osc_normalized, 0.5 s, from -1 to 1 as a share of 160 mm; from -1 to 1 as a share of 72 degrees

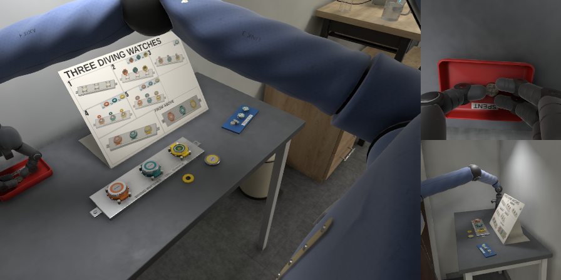R 884 237 888, 0 0 -100, 0 100 0, 13, tips 0 -19 159, 15 17 160, -15 17 160. Base. Camera 109 281 1511, 51 -56 -65, -74 -68 0

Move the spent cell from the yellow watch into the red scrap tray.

[0.000, 0.000, 0.000, 0.000, 0.000, 0.000, 0.81, 0.000, -0.042, 0.015, 0.000, 0.035, 0.012, 0.000, 0.035, 0.012, 0.000, 0.000, 0.000]
